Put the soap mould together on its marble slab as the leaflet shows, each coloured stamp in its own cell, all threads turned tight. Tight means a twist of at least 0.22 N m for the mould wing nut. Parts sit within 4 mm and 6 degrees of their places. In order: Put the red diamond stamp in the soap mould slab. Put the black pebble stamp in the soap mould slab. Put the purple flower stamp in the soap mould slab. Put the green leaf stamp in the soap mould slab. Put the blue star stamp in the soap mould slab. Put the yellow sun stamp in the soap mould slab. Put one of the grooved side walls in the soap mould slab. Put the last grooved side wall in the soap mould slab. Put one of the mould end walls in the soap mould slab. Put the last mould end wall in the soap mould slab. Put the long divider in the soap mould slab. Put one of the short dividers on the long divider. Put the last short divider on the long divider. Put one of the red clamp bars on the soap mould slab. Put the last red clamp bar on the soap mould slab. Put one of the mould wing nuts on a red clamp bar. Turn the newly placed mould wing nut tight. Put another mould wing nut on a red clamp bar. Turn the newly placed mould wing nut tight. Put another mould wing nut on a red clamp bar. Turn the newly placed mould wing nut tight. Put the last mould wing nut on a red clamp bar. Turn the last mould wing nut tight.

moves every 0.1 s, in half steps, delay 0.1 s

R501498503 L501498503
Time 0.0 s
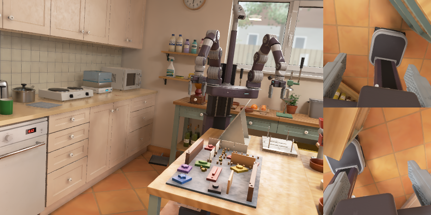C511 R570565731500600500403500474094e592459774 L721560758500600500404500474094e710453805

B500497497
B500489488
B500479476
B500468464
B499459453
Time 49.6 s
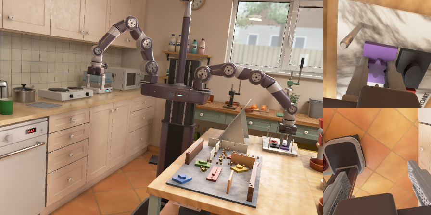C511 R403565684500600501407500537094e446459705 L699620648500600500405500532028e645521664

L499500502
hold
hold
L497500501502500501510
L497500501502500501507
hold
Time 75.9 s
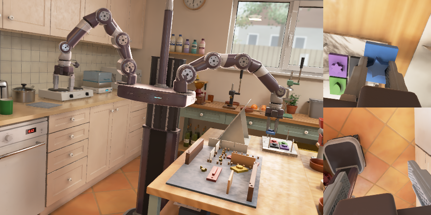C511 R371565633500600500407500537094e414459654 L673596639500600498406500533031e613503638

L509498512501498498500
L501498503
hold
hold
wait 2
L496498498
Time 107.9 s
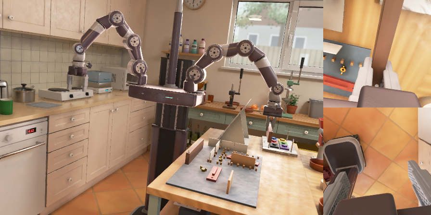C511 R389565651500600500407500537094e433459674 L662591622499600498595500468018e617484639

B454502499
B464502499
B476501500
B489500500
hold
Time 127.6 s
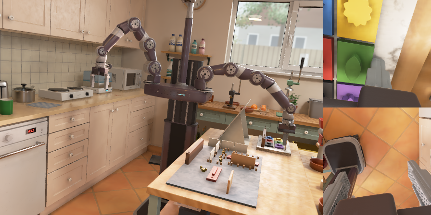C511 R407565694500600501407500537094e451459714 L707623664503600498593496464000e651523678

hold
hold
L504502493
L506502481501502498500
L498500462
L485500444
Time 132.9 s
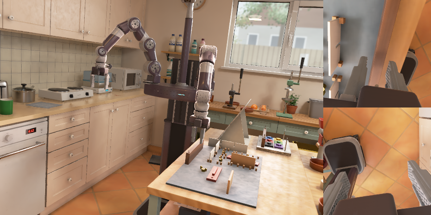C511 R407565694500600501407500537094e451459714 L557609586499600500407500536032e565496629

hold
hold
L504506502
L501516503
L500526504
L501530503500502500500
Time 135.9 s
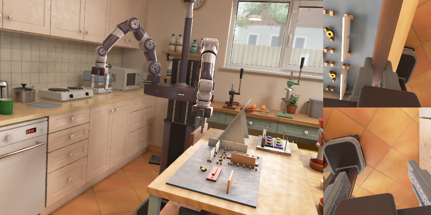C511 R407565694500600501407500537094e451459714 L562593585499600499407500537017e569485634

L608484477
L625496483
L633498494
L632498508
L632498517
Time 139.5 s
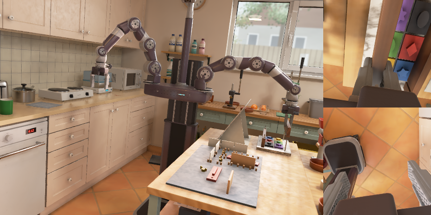C511 R407565694500600501407500537094e451459714 L707593665500600499407501536017e648502679

L501504498502500501500
L500506500
L502506501
L502508501
L502508501
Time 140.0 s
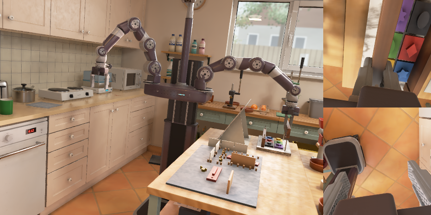C511 R407565694500600501407500537094e451459714 L707595664500600500407500536017e648504678

L502508501
L502508501
L502506501
hold
hold
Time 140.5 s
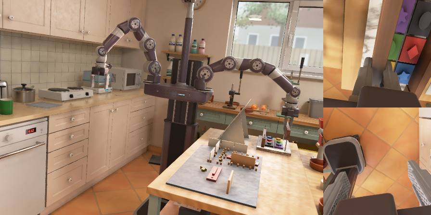C511 R407565694500600501407500537094e451459714 L707597664500600500407500536017e649505678

L502500501
hold
L502504501
L502512501
L503524499
L504538500
L504546500498502499500
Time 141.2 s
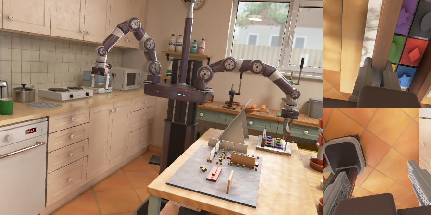C511 R407565694500600501407500537094e451459714 L707602664500600500407500536017e650509678

L504550502
L503544499
L503536499
L504526500
L504518500
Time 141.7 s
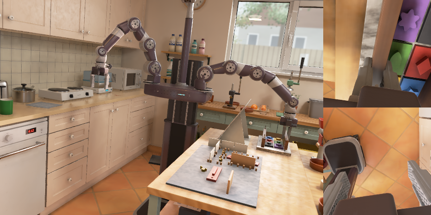C511 R407565694500600501407500537094e451459714 L707613664500600499407500537017e651516678

L503514499
L503510499
hold
hold
L502500501
hold
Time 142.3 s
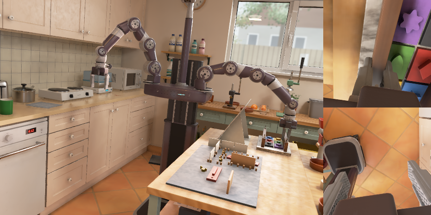C511 R407565694500600501407500537094e451459714 L707615664500600499407500537017e651519678

hold
hold
L503502499500500500510
hold
hold
hold
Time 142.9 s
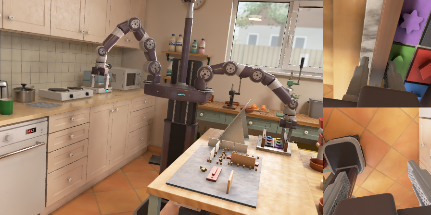C511 R407565694500600501407500537094e451459714 L707615664500600499407501537027e651519678

L502496501
L502482501499500502500
L500464500
L497440496500498500500
L484432483500494500495
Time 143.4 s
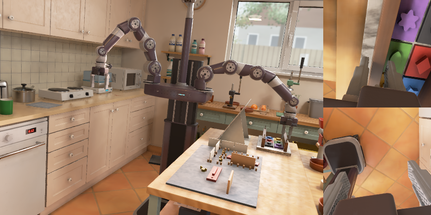C511 R407565694500600501407500537094e451459714 L707607664500600499407501536027e650512678

L463444459499486502500
L440466434501476503500
L425484412502468501500
L413496401499462502500
L407500398499460502500
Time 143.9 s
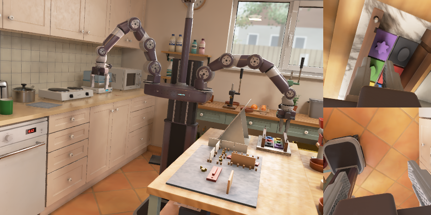C511 R407565694500600501407500537094e451459714 L690599645501600499401501513022e640497667

L407500398499460502500
L407500398499460502500
L407500399499460502500
L407500399499458502500
L407500399498458504500
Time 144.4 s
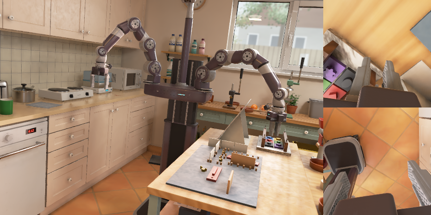C511 R407565694500600501407500537094e451459714 L664599616501600500403501474022e626493650

L406500401498458504500
L406500401499456502500
L406500401499456502500
L404500400499456502500
L403500402499456502500
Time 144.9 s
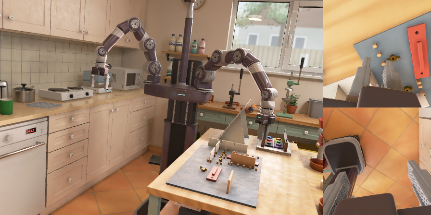C511 R407565694500600501407500537094e451459714 L638598589500600500422500437022e611496635

L404502405496456503500
L407504407496456503500
L418512417497460501500
L438530439497470501500
L462540461499480502500
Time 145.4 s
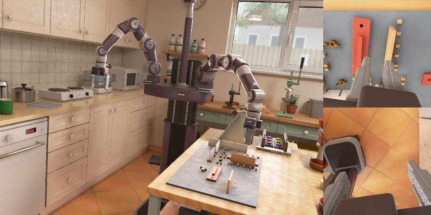C511 R407565694500600501407500537094e451459714 L614602566500600500450500413022e597508623

L484538483499490502500
L496530495
hold
L502504501
hold
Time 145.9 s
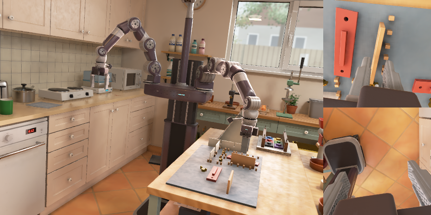C511 R407565694500600501407500537094e451459714 L612608564499600499454499411022e596514622

hold
L504506502
L504516502
L504526502
L504532502
L504532502
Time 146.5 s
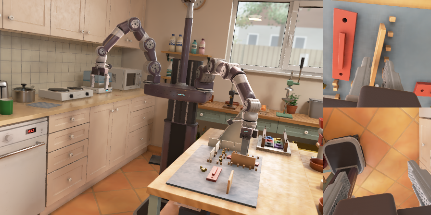C511 R407565694500600501407500537094e451459714 L612612564499600500454499411022e597519621

L502528501
L502520501
L501512503
L502504501
hold
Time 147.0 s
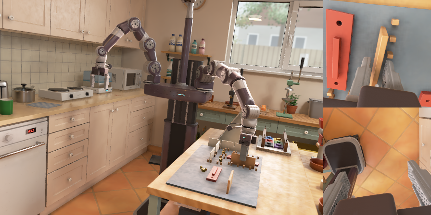C511 R407565694500600501407500537094e451459714 L612618564499600499454499411022e597523621

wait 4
L503498504
hold
hold
hold
L502498501500500500478
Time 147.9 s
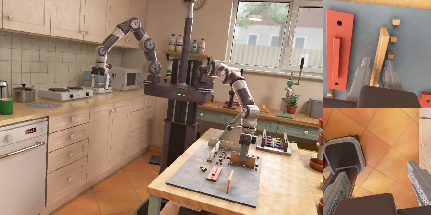C511 R407565694500600501407500537094e451459714 L612618564499600499454499411022e597522621

hold
hold
L502500501
L502492501
L502478501
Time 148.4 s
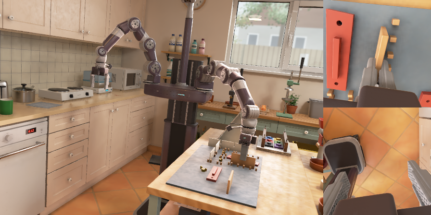C511 R407565694500600501407500537094e451459714 L612618564499600499454499411007e597522621

L502456501
L501430503498500499500
L504414505
L507408508497498501500
L519420519499498502500
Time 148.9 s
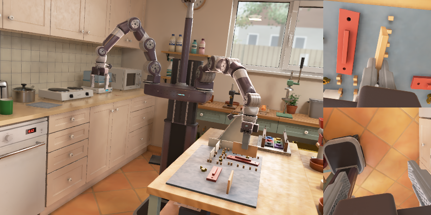C511 R407565694500600501407500537094e451459714 L612599565500600497454497411007e596505624

L541442538
L565466560504500500500
L583484581506498501500
L592496595
L593500601502498501500
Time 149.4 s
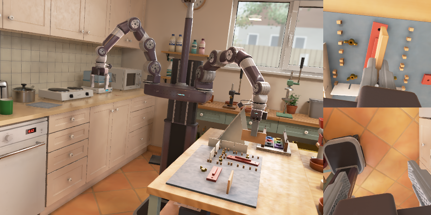C511 R407565694500600501407500537094e451459714 L630590582499600499455498410007e606492634

L590500603503496499500
L586500606
L586500606503498499500
L585500607
L582500608501498498500
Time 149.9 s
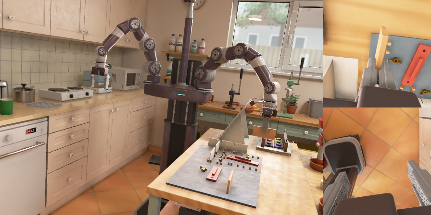C511 R407565694500600501407500537094e451459714 L653590610499600499458499409007e619486649

L580500609501496498500
L578502613
L575500613
L574500615503498499500
L571502616
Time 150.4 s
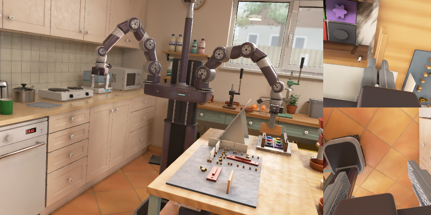C511 R407565694500600501407500537094e451459714 L673590640500600499460499408007e630484665

L571502618501498498500
L569500617501496498500
L566500618
L565502619502498501500
L562502620
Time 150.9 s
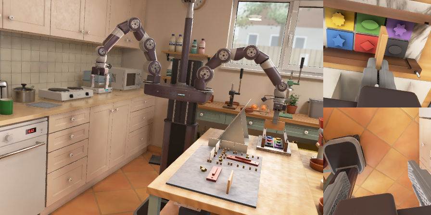C511 R407565694500600501407500537094e451459714 L691590672499600498462498408007e640487683

L561504619503498499500
L551514603
L538530577
L524538549
L513536523
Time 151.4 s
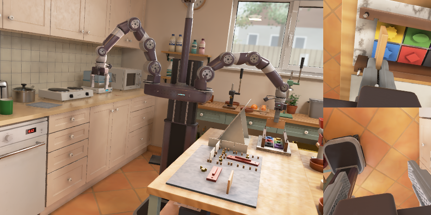C511 R407565694500600500407500537094e451459714 L701594695499600499463499407007e646495695

L506526506
hold
hold
hold
hold
L503502499
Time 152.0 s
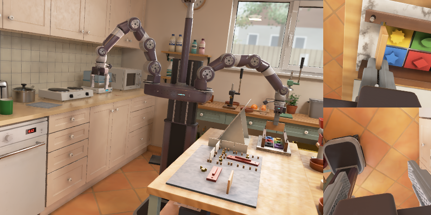C511 R407565694500600500407500537094e451459714 L702599697500600500463500407007e647499696

hold
L503502499
L503502499
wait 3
L504504497500498500500
L505508496
L506510497
L505510498
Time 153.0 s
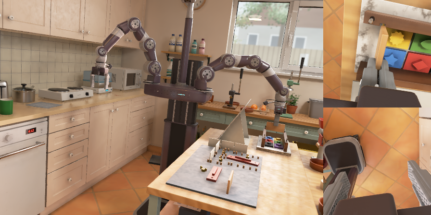C511 R407565694500600500407500537094e451459714 L703600696500600500464500407007e648500696

L503508499
L501508498
hold
L502506501
L504500502
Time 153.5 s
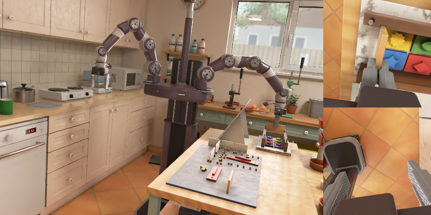C511 R407565694500600500407500537094e451459714 L703601696500600500464500407007e648501696

L504500502
L504502502
L504504502
L504508502
L502510501
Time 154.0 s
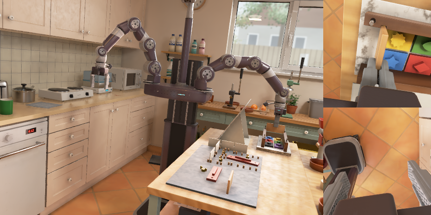C511 R407565694500600501407500537094e451459714 L703602697500600499464499407007e649502696

L502512501
L502512501
L503512499
L503510499
L503510499
